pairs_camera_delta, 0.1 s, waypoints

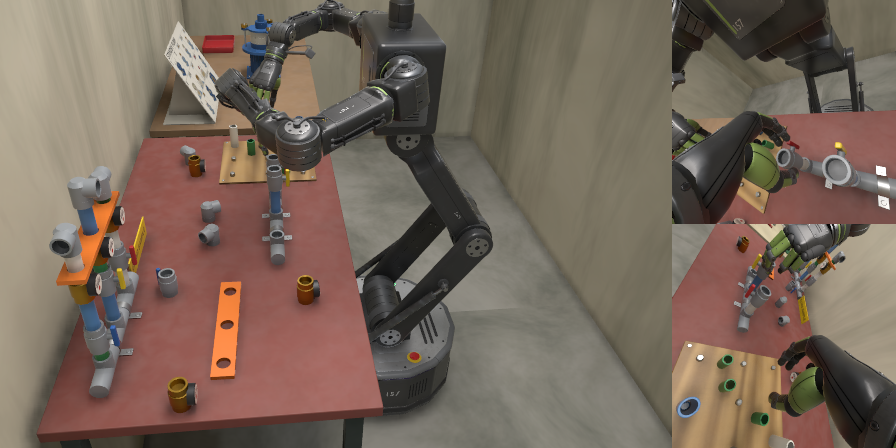R -209 -354 1769, -14 79 59, -34 52 -78, 43, tips 15 18 124, 24 75 126, 6 76 126, -10 41 66, -22 39 59. L -164 -203 1540, -1 82 57, -71 39 -58, 42, tips 15 -19 124, 24 -76 125, 6 -76 125, -10 -40 66, -22 -39 60. Base. Camera 1702, 2 -82 -57

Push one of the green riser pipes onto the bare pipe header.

R: position x=-19 y=-20 z=+120 rotation rx=-1.9 ry=+2.3 rz=-4.0 grip=+1 thumb thumb_x=+0 thumb_y=+0 thumb_z=+0 index index_x=+0 index_y=+0 index_z=+0 middle middle_x=+0 middle_y=+0 middle_z=+0 ring ring_x=+0 ring_y=+0 ring_z=+0 little little_x=+0 little_y=+0 little_z=+1 | L: position x=+9 y=-49 z=+118 rotation rx=+0.3 ry=-0.2 rz=-0.3 grip=+1 thumb thumb_x=+0 thumb_y=+0 thumb_z=+0 index index_x=+0 index_y=+0 index_z=+0 middle middle_x=+0 middle_y=+0 middle_z=+0 ring ring_x=+0 ring_y=+0 ring_z=+0 little little_x=+0 little_y=+0 little_z=-1 | base forward=+0 left=+0 turn_left=+0.0
